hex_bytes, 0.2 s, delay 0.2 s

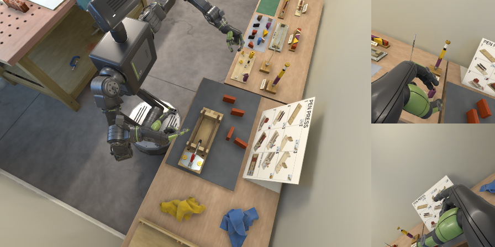R -43 646 290, 73 13 67, 68 -4 -74, 59, tips 15 -4 125, 15 97 126, 6 44 74, -10 40 66, -21 39 60. L 264 820 810, 11 59 -80, -99 0 -14, 27, tips 15 -26 124, 24 -68 125, 7 -68 125, -10 -40 66, -21 -39 59. Base. Camera 1030, -2 92 40, 100 2 0

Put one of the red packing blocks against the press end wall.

6D78A39F58D77357FA62E80178F7E78018727E68008008208007FF81C7FE807810800800800800800800B7B800800800800800800800800800800800800800800800800800800
